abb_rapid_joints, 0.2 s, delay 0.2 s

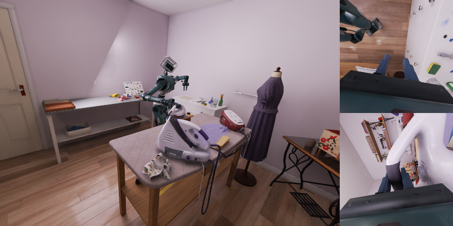R joints 136 128 -129 97 27 -5 -53, 399 -700 1126, 91 -42 -1, -1 0 -100, 26. L joints 117 88 -100 138 102 -102 10, 281 327 1119, 1 2 -100, 65 76 3, 38. Torso joints 479. Base. Camera 668 -2052 1536, -24 91 -34, 96 28 8
T_ROB_R: MoveAbsJ [136.3,127.5,-129.1,97.2,27.0,-5.0,-53.1], vmax, fine, tool0;
T_ROB_R: g_MoveTo 26.4;
T_ROB_L: MoveAbsJ [117.5,88.4,-99.9,138.0,102.3,-101.7,10.2], vmax, fine, tool0;
T_ROB_L: g_MoveTo 38.2;
Set_torso [478.8];
Set_base [0.0,0.0,0.0];

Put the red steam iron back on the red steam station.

T_ROB_R: MoveAbsJ [115.1,119.0,-113.6,96.2,35.8,0.7,-46.6], vmax, fine, tool0;
T_ROB_R: g_MoveTo 1.0;
T_ROB_L: MoveAbsJ [117.4,88.7,-100.0,138.0,102.1,-101.6,9.9], vmax, fine, tool0;
Set_base [0.1,-0.2,0.0];
